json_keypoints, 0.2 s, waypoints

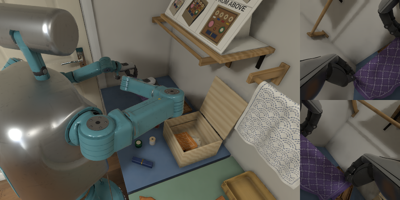R 580 -40 153, 38 -9 -92, 90 -21 39, 0, tips 13 44 123, 22 51 125, 2 53 125. L 623 147 153, 38 -8 -92, -90 20 -39, 0, tips 14 -44 123, 21 -55 125, 4 -50 123. Base. Camera -71 -524 807, 59 46 -67, 62 -78 2
{"right": {"points": [535.0, -28.9, 263.9, 571.2, -37.8, 149.5, 589.2, -41.9, 157.2], "thumb": [12.8, 43.8, 122.6], "index": [21.9, 51.0, 124.7], "middle": [2.4, 53.3, 125.1]}, "left": {"points": [577.7, 157.4, 263.7, 614.4, 149.5, 149.3, 632.3, 145.5, 157.1], "thumb": [14.3, -44.4, 122.6], "index": [21.2, -54.8, 125.4], "middle": [4.1, -49.9, 123.3]}, "base": [0.0, 0.0, 0.000]}

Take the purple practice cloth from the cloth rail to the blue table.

{"right": {"points": [531.4, -27.0, 248.9, 565.0, -35.0, 133.5, 583.1, -39.2, 140.8], "thumb": [19.9, 75.7, 104.6], "index": [18.5, 29.2, 112.3], "middle": [4.8, 41.3, 118.6]}, "left": {"points": [575.5, 161.4, 248.0, 608.4, 153.6, 132.4, 626.6, 149.4, 139.6], "thumb": [20.3, -76.1, 104.5], "index": [19.3, -30.5, 113.0], "middle": [4.3, -42.7, 118.5]}, "base": [-0.1, 0.0, 0.000]}
